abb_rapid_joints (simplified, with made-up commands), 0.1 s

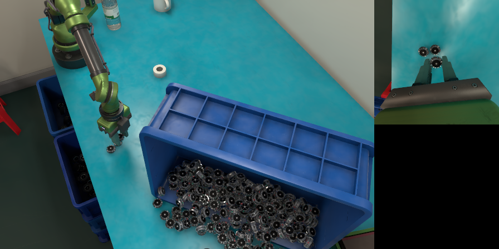R joints 40 43 -2 80 -17 66 -46, 380 -336 777, 0 0 -100, 24 97 0, 29. Camera 779 -808 1657, -20 55 -81, 94 34 0
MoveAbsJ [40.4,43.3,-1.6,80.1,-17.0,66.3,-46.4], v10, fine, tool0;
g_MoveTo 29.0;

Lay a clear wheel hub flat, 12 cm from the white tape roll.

MoveAbsJ [38.7,38.6,-1.5,87.5,-16.0,62.9,-43.7], v300, fine, tool0;
g_MoveTo 0.2;
